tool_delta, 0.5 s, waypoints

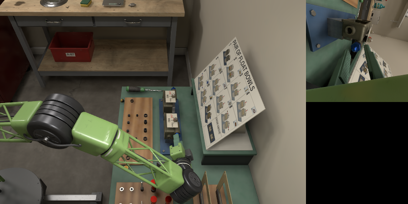R 111 867 569, -1 26 96, -42 -88 23, 33. Base. Camera 1866, 1 75 67, 100 -1 0

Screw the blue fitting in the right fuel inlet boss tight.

R501499525482490487500 B500500500
